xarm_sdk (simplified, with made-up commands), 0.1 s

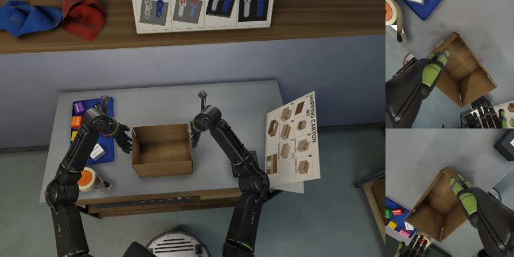R 568 -79 302, 6 88 -48, 11 -48 -87, 30, tips 56 104 75, 27 144 96, 5 154 102, -18 145 97, -40 122 85. L 561 60 307, 1 -88 -47, -3 -47 88, 30, tips 55 -104 75, 26 -143 97, 4 -154 102, -18 -145 97, -40 -123 85. Base. Camera 122 -106 1237, 44 -4 -90, -7 -100 1
right.set_servo_cartesian([568.2, -79.0, 301.6, -118.8, -7.1, 0.2])
right.set_gripper_position(264)
right.move_thumb(55.8, 103.9, 74.5)
right.move_index(27.1, 143.6, 96.4)
right.move_middle(4.6, 153.8, 101.9)
right.move_ring(-18.0, 145.0, 97.2)
right.move_little(-39.8, 122.3, 85.0)
left.set_servo_cartesian([561.2, 60.3, 307.1, 118.1, -1.9, -0.2])
left.set_gripper_position(262)
left.move_thumb(55.2, -103.8, 74.5)
left.move_index(26.3, -143.5, 96.7)
left.move_middle(4.4, -153.5, 101.7)
left.move_ring(-17.9, -145.0, 97.4)
left.move_little(-39.9, -122.5, 84.8)
base.move(0.0, 0.0, 0.0)

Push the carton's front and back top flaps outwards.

right.set_servo_cartesian([577.8, -29.1, 297.3, -118.7, -12.0, 0.4])
right.set_gripper_position(265)
right.move_thumb(56.2, 103.9, 74.0)
right.move_index(27.1, 143.6, 96.2)
right.move_middle(4.6, 153.7, 102.0)
right.move_ring(-17.3, 144.7, 97.5)
right.move_little(-40.0, 122.7, 84.5)
left.set_servo_cartesian([559.6, 8.8, 302.9, 117.9, 5.0, -0.2])
left.move_thumb(55.8, -103.5, 74.5)
left.move_index(26.3, -143.6, 96.6)
left.move_middle(4.4, -153.2, 101.8)
